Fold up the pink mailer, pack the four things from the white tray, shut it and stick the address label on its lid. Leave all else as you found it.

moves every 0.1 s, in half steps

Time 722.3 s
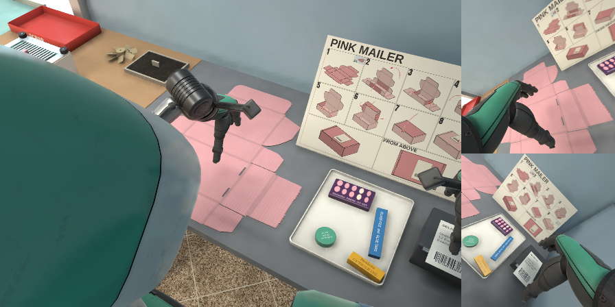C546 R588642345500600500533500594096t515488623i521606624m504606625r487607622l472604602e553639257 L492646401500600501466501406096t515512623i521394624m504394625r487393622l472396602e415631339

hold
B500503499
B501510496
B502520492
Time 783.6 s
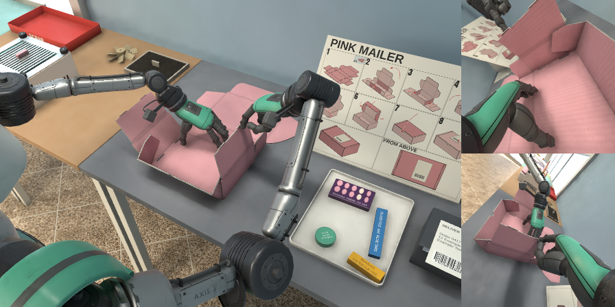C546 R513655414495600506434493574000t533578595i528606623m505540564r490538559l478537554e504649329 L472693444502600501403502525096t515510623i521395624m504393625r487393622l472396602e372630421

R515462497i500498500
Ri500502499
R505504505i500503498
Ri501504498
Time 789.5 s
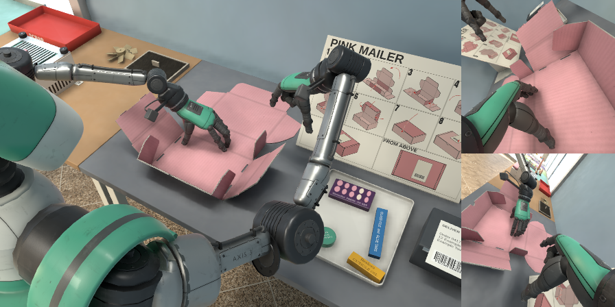C546 R528652426495600505434493575071t516488623i515606624m506544574r490540565l479539560e518645342 L472693444502600501403502525096t515512622i521394624m503392625r487393622l472396602e368624438

R498500510t499507501i499486502 L495480485500496502500t500502498
R494500519500498498500t499511501i499483497 L492456468500490502500t500503498m501500500
R493500523501498496500t500513501i500487494 L488462447500484502500t500500501m501502500
R493498523499498496500t500510500i501489486 L485488432498480502500t500498502e486460499
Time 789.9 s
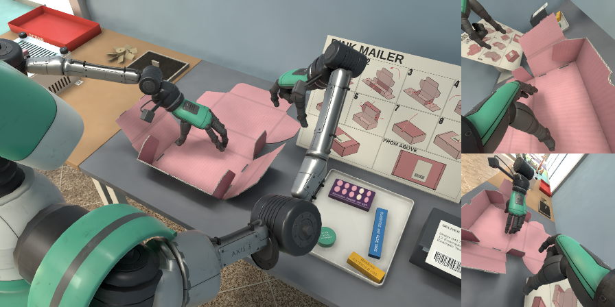C546 R528652430496600505433494574053t515498625i515587622m506544574r490540566l479539560e517644345 L471687438501600501402501518096t515514621i521394624m504392625r487393622l472396602e365619438

R493502523499500496500t500506499i501489485 L486510438498480502500m500502500
R493504525501500496500t500502497i501490489 L491516453498486502500
R495508526501498496500t500505494i501490495 L495522475500492502500
R494512521501498496500t500510486i501490499 L500526490
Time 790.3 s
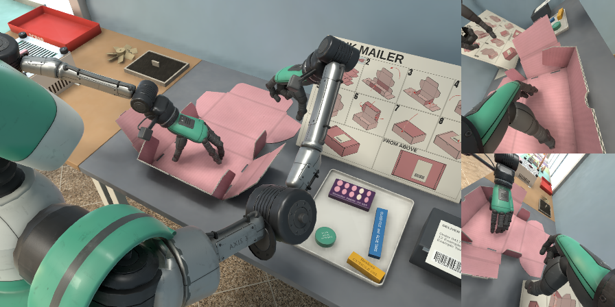C546 R526653435499600505432496574036t516507622i517572608m506544574r490540566l479539560e515641349 L469691428500600500400500508096t515512623i521394624m504393625r487393622l472396602e365615438

R494514519t500511484i501488500 L500528498
R497518516500500498500t501510487i501495500 L500524500
R497520514t501509494i501495500 L498516500
R497524514500500498500t501510498i500497500
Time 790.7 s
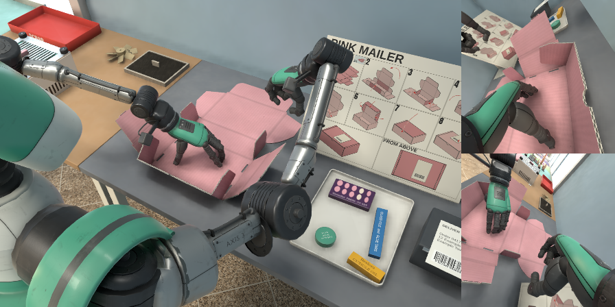C546 R525657439501600505432497574019t516520607i518564608m506544574r490540566l479539560e514641351 L469693427502600501400502508096t515513623i521394624m504394624r487393622l472396602e365617438

R497526514t501511499 L498514502
R498524512500498498500t501509500i500498500 Lm500499501
R498524510t500501499i500498499
R500524510t500502498i501493497m500500498r500500498l500500498 Lm500499502
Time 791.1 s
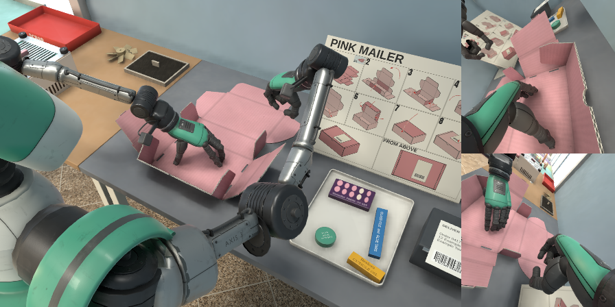C546 R525662441502600505432497573009t517528606i518561608m506543574r490540566l479539560e513642352 L469693427502600501400502508096t515513623i521394624m504394624r487393622l472396602e365617438

R500524510498500498500t501500500i500499500m500500501r500499500l501500500 Lt500499500
R500524512t501503501i500501501m500500501r500500501l500500501
R498526512t500504501r500500501l500500501
R498526512t500504498i500497498m500500499r500501499l500500499
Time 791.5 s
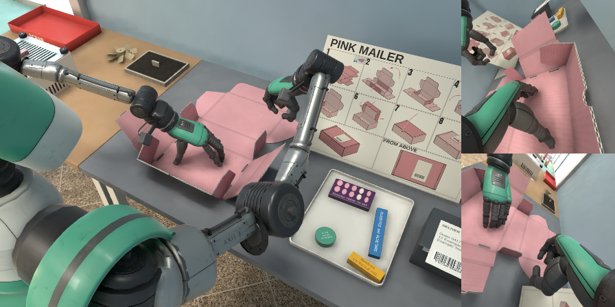C546 R524667443503600504432499573005t518532607i518561608m506543574r490540566l479539560e511643353 L469693427503600501400503508096t515512622i521394624m504394625r487393622l472396602e365617438

R500524510500500498500t500502500i500501500m499500500r500500499l500500499 Lm499498501
R500524510i500501500m499500500l501500500 Lt500502499
R498526510500498498500m500500501r500500501l500500501 Lt500503499
R498526510 Lt500504498
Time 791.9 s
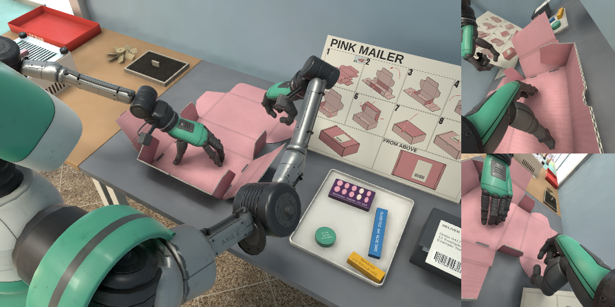C546 R524672445504600505431499572004t518533607i518561608m506543574r490540566l479539560e510644354 L469693427503600501400503508096t515514622i521394624m504394626r487393622l472396602e364617438

R500524510 Lm499498500
R500524510
R500526508 Lt500498501
R501526506500500498500 Lt500497502m499498500
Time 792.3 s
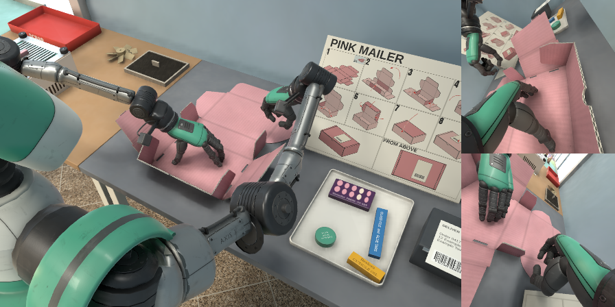C546 R523677446504600505431500572004t518533607i518561608m506543575r490540566l478539560e509645355 L469693427503600501400503508096t515516621i521394624m504394625r487393622l472396602e364617438

R501526504 Lt500496503
R499526504
R502528502 Lt500496502m499498501
R502526500
